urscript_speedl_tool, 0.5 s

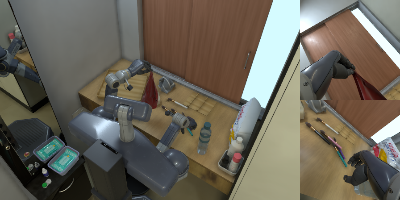R 207 1335 1040, 0 100 0, 63 0 78, 39, tips 14 20 125, 21 74 126, 4 74 125, -12 75 121, -28 76 109. L -14 987 1209, 68 55 48, -45 83 -32, 0, tips 14 -41 125, 25 -48 125, 4 -48 125, -12 -47 121, -28 -49 110. Base. Camera 2235, -1 72 70, 100 1 0

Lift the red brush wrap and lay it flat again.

speedl(in_tool([0.000, 0.000, 0.000, 0.00, 0.00, 0.00]), a=5) # right
rq_move(150) # right
set_thumb([0.000, 0.000, 0.000]) # right
set_index([0.000, 0.000, 0.000]) # right
set_middle([0.000, 0.000, 0.000]) # right
set_ring([0.000, 0.000, 0.000]) # right
set_little([0.000, 0.000, 0.000]) # right
speedl(in_tool([0.005, 0.030, -0.044, 0.00, 0.04, 0.02]), a=5) # left
rq_move(255) # left
set_thumb([0.000, 0.000, 0.000]) # left
set_index([0.000, 0.000, 0.000]) # left
set_middle([0.000, 0.000, 0.000]) # left
set_ring([0.000, 0.000, 0.000]) # left
set_little([0.000, 0.000, 0.000]) # left
set_base([0.000, 0.000, 0.000])
